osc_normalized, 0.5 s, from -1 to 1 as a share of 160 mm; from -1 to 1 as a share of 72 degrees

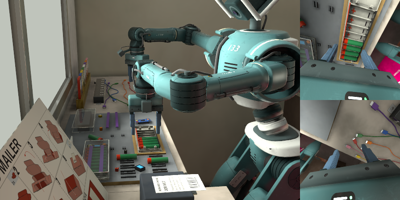R 403 -402 132, 0 0 -100, 67 -74 -1, 70. L 411 62 63, 0 0 -100, -100 0 0, 73. Base. Camera 517 1170 485, -10 -96 -27, -99 11 0

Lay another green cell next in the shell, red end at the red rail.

[0.000, 0.000, 0.000, 0.000, 0.000, 0.000, -0.27, 0.313, 0.491, -0.011, 0.000, 0.000, 0.000, -0.32, 0.000, 0.000, 0.000]
